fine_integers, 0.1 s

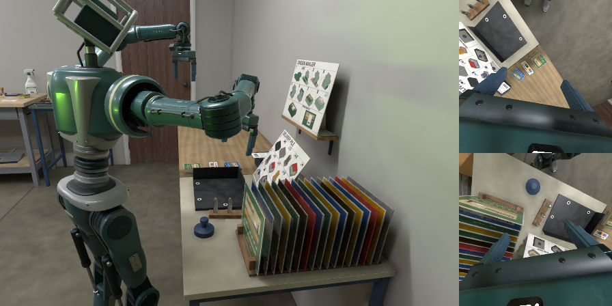R 313 -382 339, -3 14 -99, 11 98 14, 110. L 503 89 515, 0 0 -100, 0 100 0, 110. Base. Camera -432 -952 651, 73 59 -34, 64 -77 4
31252,-38249,33857,-1705,-30915,-2217,11000,50272,8924,51484,-3,31408,-4,11000,0,0,0

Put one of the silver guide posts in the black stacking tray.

31796,-35401,31492,-153,-30949,-2174,11000,50287,8942,51479,-5,31406,-1,11000,-12,12,-1
